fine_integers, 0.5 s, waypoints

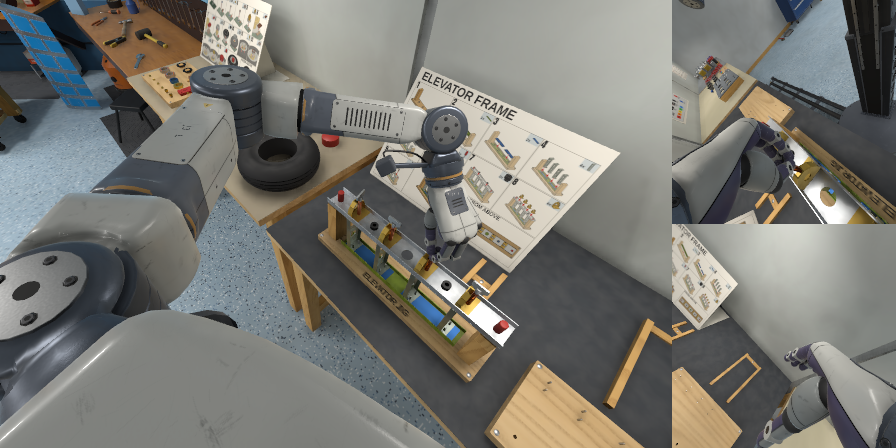R 392 -468 557, 0 0 -100, 100 0 0, 96, tips 15 -12 123, 21 106 124, 4 106 125, -13 107 122, -28 104 102. L 471 58 228, 1 1 -100, 55 83 1, 0, tips 21 -46 121, 23 -57 124, 5 -48 121, -10 -41 57, -22 -41 51. Base. Camera 112 43 701, 51 34 -79, 56 -83 0
39188,-46830,55694,22219,22201,-25,9600,1496,-1204,12306,2110,10565,12424,396,10633,12532,-1253,10669,12163,-2813,10436,10223,47054,5842,22793,9086,30050,196,0,2056,-4608,12089,2312,-5687,12401,524,-4808,12092,-960,-4130,5682,-2175,-4117,5106,0,0,0

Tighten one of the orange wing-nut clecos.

39164,-46968,55642,22228,22206,-5,9600,1492,-1201,12307,2112,10562,12425,393,10631,12533,-1256,10666,12164,-2814,10434,10224,47003,5514,22889,15554,27343,155,2748,1318,-2351,12454,2401,-6685,12567,600,-6974,12552,-958,-4026,6512,-2179,-4016,5621,-1,-6,0
